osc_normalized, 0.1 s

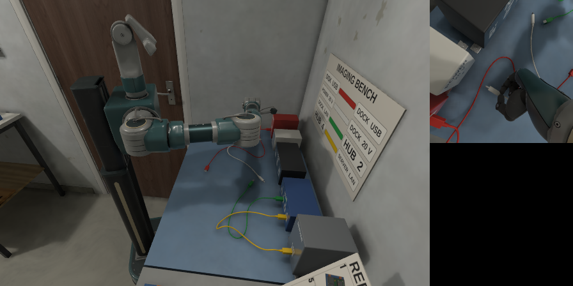R 565 123 856, 23 53 -81, -24 -78 -58, 0, tips 17 38 107, 19 53 109, 7 45 62, -10 43 55, -22 42 50. Base. Camera 198 -752 1509, 14 80 -59, 98 -19 -1

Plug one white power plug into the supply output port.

[0.066, -0.017, -0.005, 0.003, 0.004, 0.010, 0.99, 0.000, 0.000, 0.000, 0.000, 0.000, 0.000, 0.000, 0.000, 0.000, 0.000, 0.000, 0.000, 0.000, 0.000, 0.000, 0.000, 0.000, 0.000]
